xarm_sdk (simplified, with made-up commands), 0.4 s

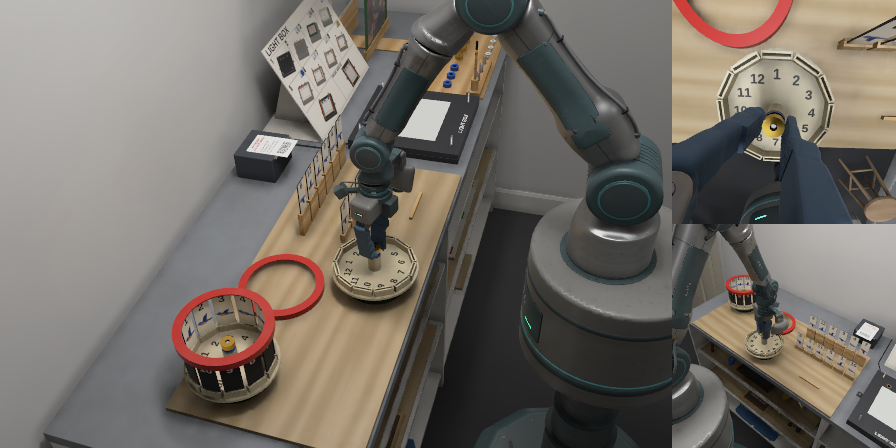R 465 -120 116, 0 0 -100, -54 -84 0, 25. Base. Camera 455 1032 1175, 6 -75 -65, -100 -2 -7
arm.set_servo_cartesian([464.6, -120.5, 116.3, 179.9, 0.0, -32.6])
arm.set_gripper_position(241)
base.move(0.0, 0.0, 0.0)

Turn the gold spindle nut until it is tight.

arm.set_servo_cartesian([461.6, -116.3, 116.1, 179.8, 0.0, -57.0])
arm.set_gripper_position(168)
base.move(0.0, -0.1, 0.0)
